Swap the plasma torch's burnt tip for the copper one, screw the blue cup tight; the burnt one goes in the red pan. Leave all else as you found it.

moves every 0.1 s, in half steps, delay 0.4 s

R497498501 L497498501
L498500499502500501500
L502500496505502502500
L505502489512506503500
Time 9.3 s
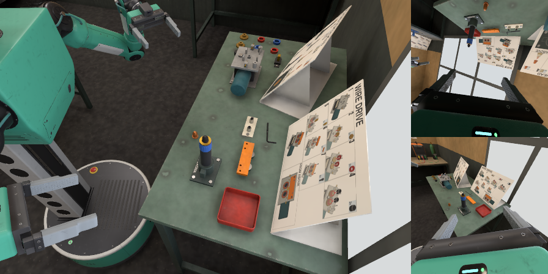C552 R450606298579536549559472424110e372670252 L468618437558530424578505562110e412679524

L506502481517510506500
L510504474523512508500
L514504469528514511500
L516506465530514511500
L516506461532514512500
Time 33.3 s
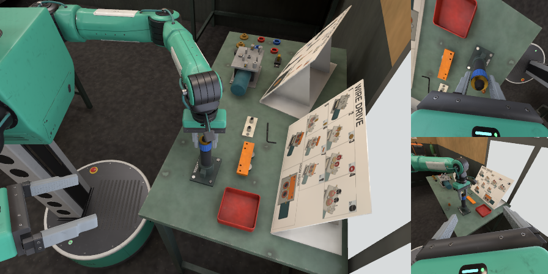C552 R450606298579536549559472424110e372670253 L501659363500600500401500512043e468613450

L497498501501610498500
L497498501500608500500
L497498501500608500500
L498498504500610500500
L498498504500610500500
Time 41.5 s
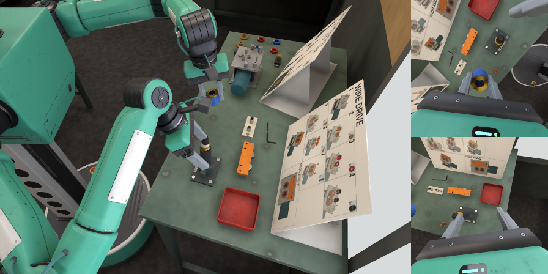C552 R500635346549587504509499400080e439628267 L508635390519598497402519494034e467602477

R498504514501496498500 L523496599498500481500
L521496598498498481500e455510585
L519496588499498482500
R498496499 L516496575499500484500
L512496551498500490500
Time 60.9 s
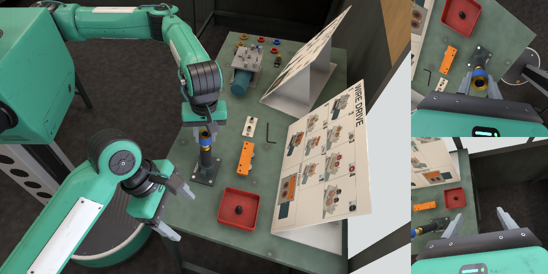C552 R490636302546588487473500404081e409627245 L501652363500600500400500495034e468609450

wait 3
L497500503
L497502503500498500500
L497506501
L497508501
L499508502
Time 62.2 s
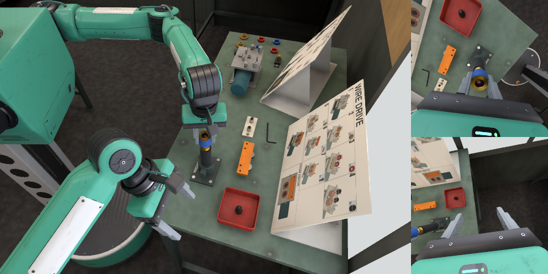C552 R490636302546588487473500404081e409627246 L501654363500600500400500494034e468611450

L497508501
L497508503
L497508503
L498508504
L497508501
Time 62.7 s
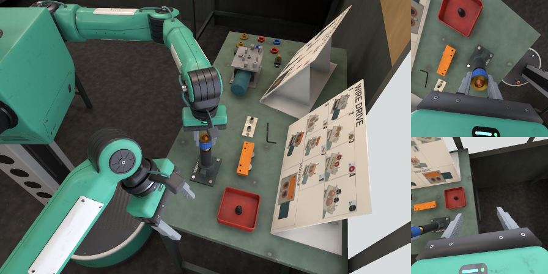C552 R490636302546588487473500404081e409627246 L501656363500600500400500494034e468612450

L497508503
L497498503
hold
hold
hold
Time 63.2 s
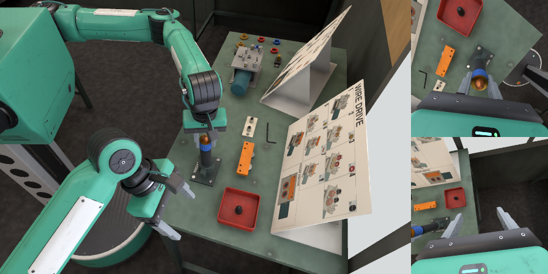C552 R490636302546588487473500404081e409627246 L501658363500600500400500494034e468613450

hold
hold
L497498503501546498500
L497498503501592498500
L497500503501610498500
L497500503501612498500
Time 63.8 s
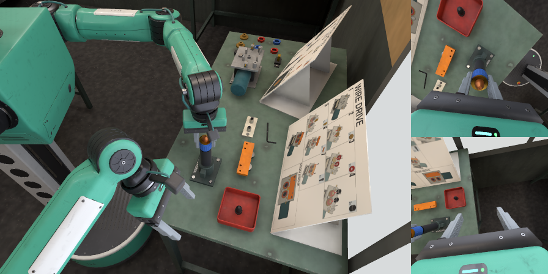C552 R490636302546588487473500404081e409627246 L501658363500600500400500494034e468613450

L497500503501612498500
L495500502501612498500
L495502502501612498500
L495502502501612498500
L494502504501610498500
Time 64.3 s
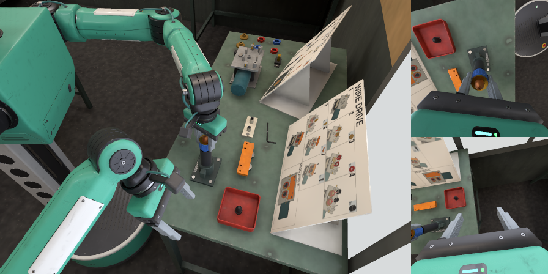C552 R490636302546588487473500404081e409627246 L501658363500600500430500571034e468612450

L494502504499610497500
L494502504499612497500
L496502505501612498500
L496502505501612498500
L496502505500612500500
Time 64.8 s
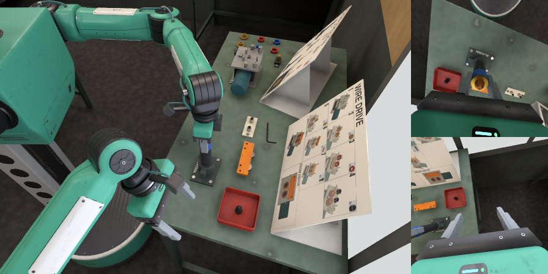C552 R490636302546588487473500404081e409627246 L501658363500600500525500597034e468611450

L496502505501612498500
L496502505501612498500
L496502505501612498500
L496502505501612498500
L498502505501612498500
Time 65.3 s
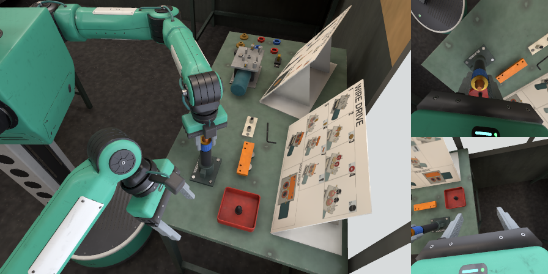C552 R490636302546588487473500404081e409627246 L501659363500600500596500528034e468611450

L498502505501612498500
L498502505501610498500
L498502505501610498500
L498502505501612498500
L498502504501612498500
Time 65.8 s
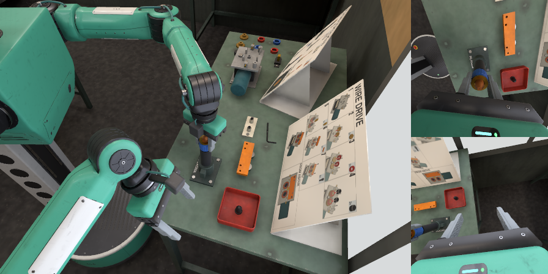C552 R490636302546588487473500404081e409627246 L501659363500600500572500431034e468610450

L498502504501612498500
L498502504500612500500
L498502504501612498500
L498502504501604498500e500510496
L497500503500564500500
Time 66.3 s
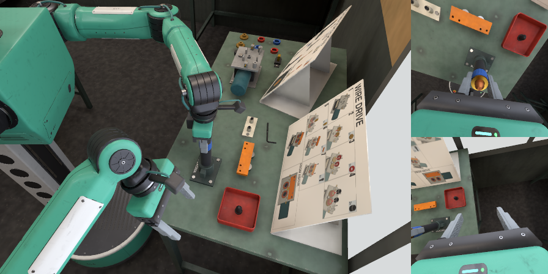C552 R490636302546588487473500404081e409627246 L501659363500600500478500402034e468610450

L497500503500524500500
hold
hold
L497502503500500500510
L497502503500500500508
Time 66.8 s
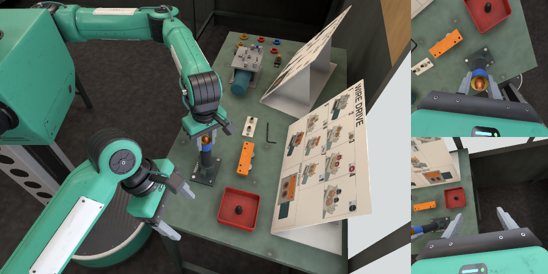C552 R490636302546588487473500404081e410627246 L501659363500600500415500448034e468611450

hold
L499496502
L499496502498492499500
L497496501498454499500
L497498503500414500500
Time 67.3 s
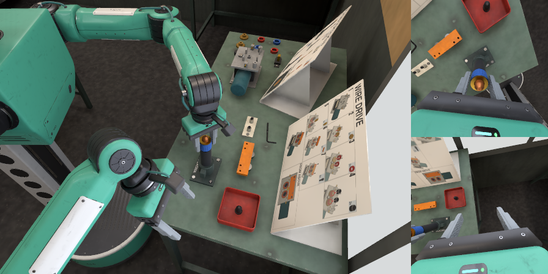C552 R490636302546588487473500404081e410627246 L501659363500600500414500449042e468611450

L497498501500394500500
L499498502500390500500
L498498504500390500500
L497498503500390500500
L497498501498390499500
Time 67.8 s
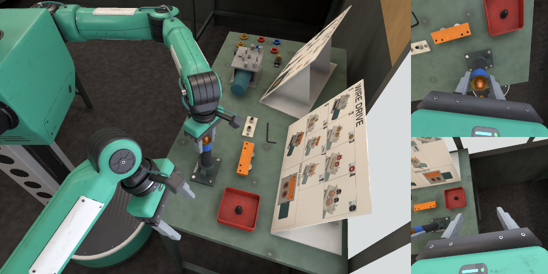C552 R490636302546588487473500404081e410627246 L501659363500600500444500417042e468611451

L497498501498392499500
L498498504498392499500
L498498504499390502500
L497498501499390502500
L497498501500390500500e499512497
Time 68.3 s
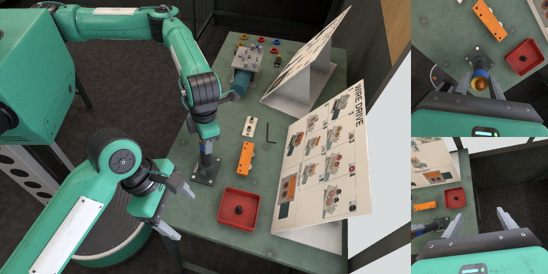C552 R490636302546588487473500404081e410627246 L501659363500600500543500410042e468611450

L497496503498390499500
L498498504498390499500
L498500504500390500500
L497498501500390500500
L497496501500390500500
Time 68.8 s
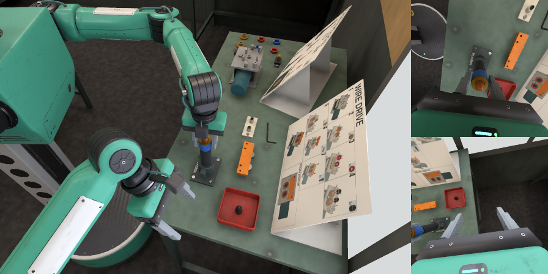C552 R490635302546588487473500404081e409627246 L501659363500600500600500490042e468611450

L497496501500390500500
L499498502500390500500
L498498504500392500500
L497498503498392499500
L497498501498390499500
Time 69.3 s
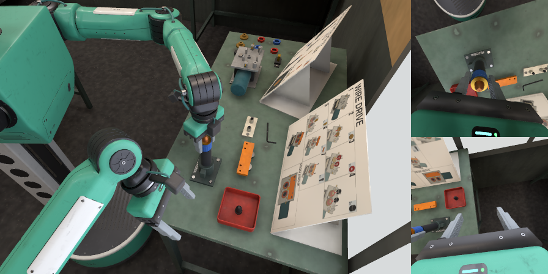C552 R490636302546588487473500404081e409626245 L501659363500600500559500581042e468612450

L499498502500390500500
L498498504500390500500
L497498503500390500500
L497498503499390502500
L497498501497390501500
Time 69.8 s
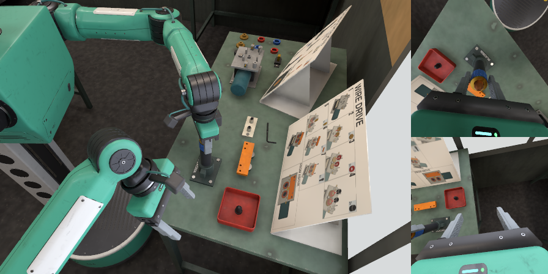C552 R490636302546588487473500404081e409626245 L501659363500600500461500592042e468612451

L499498502500398500500
L498496504500436500500
L497496501
hold
L497498503500500500460
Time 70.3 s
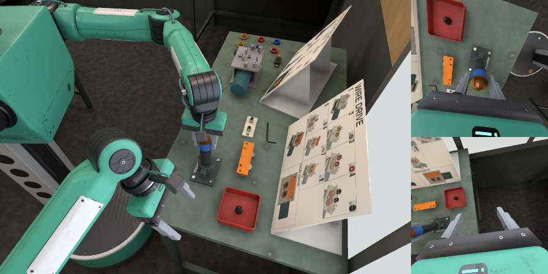C552 R490636302546588487473500404081e409626245 L501659363500600500401500514042e468613450

L497498503500500500460
L497498503500500500464
hold
L497498503500508500500
L497498503500546500500
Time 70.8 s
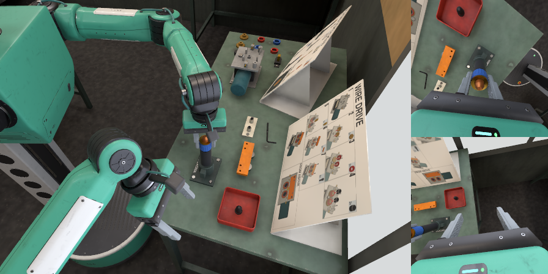C552 R490636302546588487473500404081e409626245 L501659363500600500400500495035e468613450

L497498503500588500500
L497498503500608500500
L497498503500610500500
L497498503501610498500
L495498502501612498500
